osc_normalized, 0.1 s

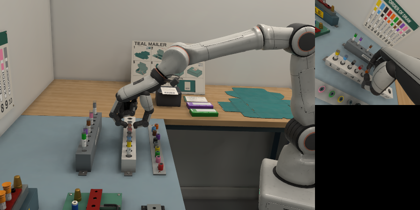R 654 270 78, 6 3 -100, 92 38 6, 7, tips 24 46 154, 26 85 156, 9 63 90, -14 61 80, -31 59 73. Camera 268 1184 514, 29 -90 -33, -95 -32 6

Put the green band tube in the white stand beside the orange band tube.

[-0.002, -0.004, 0.054, 0.000, 0.000, 0.000, 0.83, 0.000, 0.006, 0.006, 0.000, 0.000, 0.000, 0.000, -0.003, 0.008, 0.000, 0.010, 0.022, -0.001, 0.004, 0.022]
